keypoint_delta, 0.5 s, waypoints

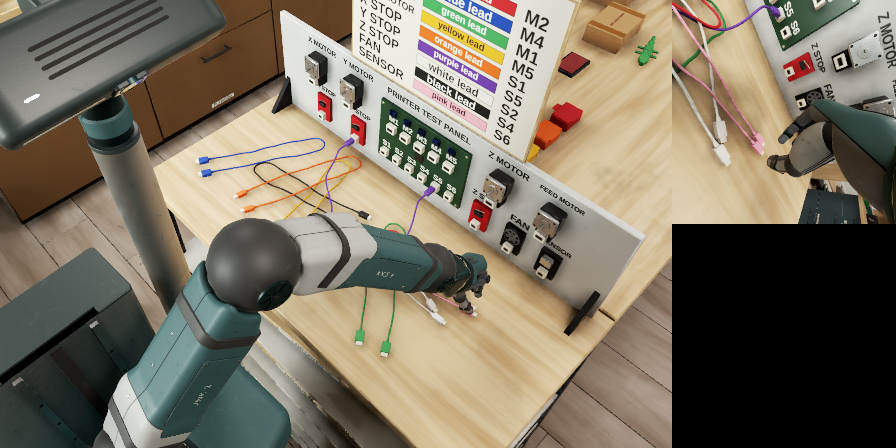R 244 954 575, 28 94 -18, 54 0 84, 13, tips 15 27 124, 15 66 125, 6 44 75. Base. Camera 1009, -1 78 62, 100 1 0

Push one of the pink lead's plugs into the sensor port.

R509540493499500504496500495t500502500i500498500m500500500 B500500500
